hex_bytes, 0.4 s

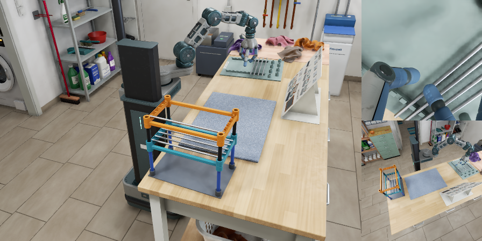R 426 859 2044, 0 100 0, 94 0 -33, 14, tips 0 -17 157, 124 0 138, 0 16 157, -124 0 138. Base. Camera 1812, -2 55 84, 100 4 0

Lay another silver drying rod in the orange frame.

86C7BA7FF8007FF7E4E9D8008008008008008008008008008008008007FF8007FF
